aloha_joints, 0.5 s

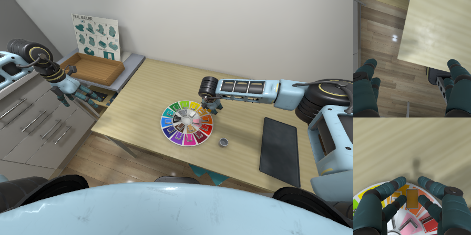R joints 85 31 -107 95 -119 83 30, 522 -172 84, 27 -33 -91, -75 -66 1, 18, tips 19 -17 131, 19 17 131, -19 18 131, -19 -18 132. L joints 107 81 -108 99 -88 88 -73, 439 444 195, 0 0 -100, 0 -100 0, 112, tips 19 66 131, 19 -66 131, -19 -66 131, -19 66 131. Torso joints 679. Base. Camera 122 5 611, 52 3 -85, 5 -100 0
[1.866, 1.421, -1.887, 1.720, -1.533, 1.540, -1.279, 1.00, 0.019, 0.066, 0.131, 0.019, -0.066, 0.131, -0.019, -0.066, 0.131, -0.019, 0.066, 0.131, 1.489, 0.538, -1.866, 1.665, -2.072, 1.455, 0.527, 0.16, 0.019, -0.017, 0.131, 0.019, 0.017, 0.131, -0.019, 0.018, 0.131, -0.019, -0.018, 0.132, 0.679, 0.000, 0.000, 0.000]

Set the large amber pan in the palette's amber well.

[1.867, 1.421, -1.887, 1.721, -1.532, 1.541, -1.278, 1.00, 0.019, 0.066, 0.131, 0.019, -0.066, 0.131, -0.019, -0.066, 0.131, -0.019, 0.066, 0.131, 1.415, 0.339, -1.851, 1.414, -2.066, 1.441, 0.561, 0.16, 0.019, -0.017, 0.131, 0.019, 0.017, 0.131, -0.019, 0.013, 0.129, -0.019, -0.013, 0.130, 0.679, 0.000, 0.000, 0.000]
